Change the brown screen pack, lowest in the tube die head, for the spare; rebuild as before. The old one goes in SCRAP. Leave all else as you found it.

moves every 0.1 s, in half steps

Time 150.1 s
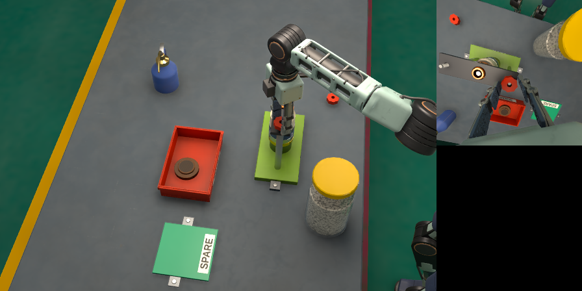C554 R530794485500600500536500407047e596733428

R500500500500388500500
R500498500498390501500e510480510
R502498499497388500500
R500502500500392500500
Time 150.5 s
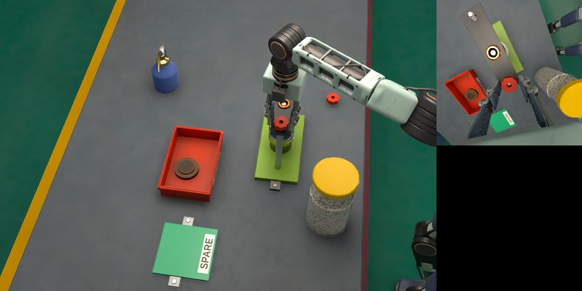C554 R530794485500600500596500473047e598728430

R498500501500390500500
R502500499500392500500e509484513
R500500500500392500500
R499500498500390500500
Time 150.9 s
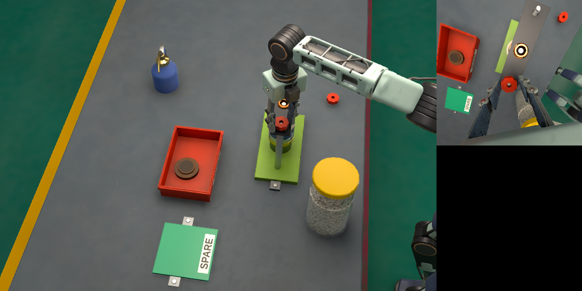C554 R530795485500600500585500552047e601724433

R500498500500390500500e508482519
R500500500500390500500
R500500500500390500500
R500500500499390498500e508488519
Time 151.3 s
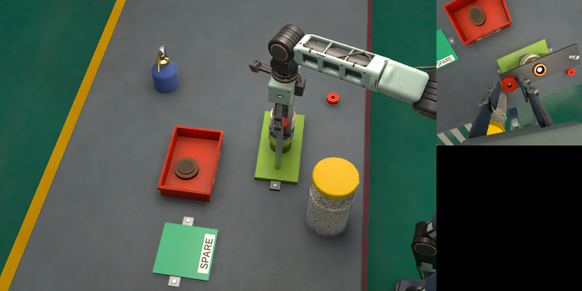C554 R530794485500600500519500598047e604720437

R500500500499392498500
R500500500498390501500
R500498500498390501500e510486517
R502500499500390500500
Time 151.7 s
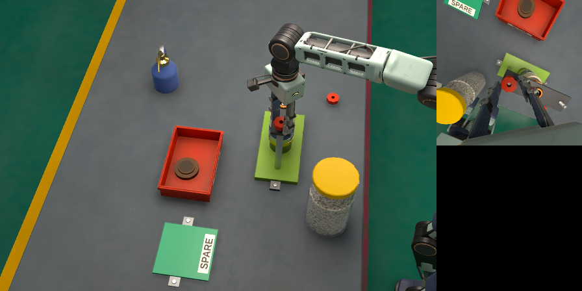C554 R530794485500600500441500581047e606717441

R499502498500390500500
R500500500500390500500
R501498502500392500500e508492519
R500500500500390500500
